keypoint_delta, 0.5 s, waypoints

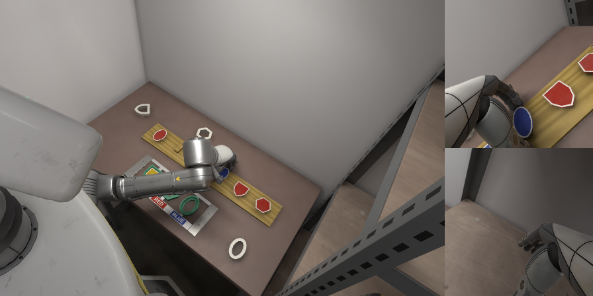R 518 649 135, 0 100 0, 71 0 71, 104, tips 9 -10 133, 25 112 135, 7 113 135, -11 113 131. L 84 841 513, -1 100 0, -69 0 -72, 66, tips 12 -10 134, 26 -92 135, 6 -92 135, -11 -43 71. Camera 869, 8 80 59, 99 -10 0

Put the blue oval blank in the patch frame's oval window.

R499500501501499499501499499 L500500500509500509491499490t501494500i500506500m500506500r500500500
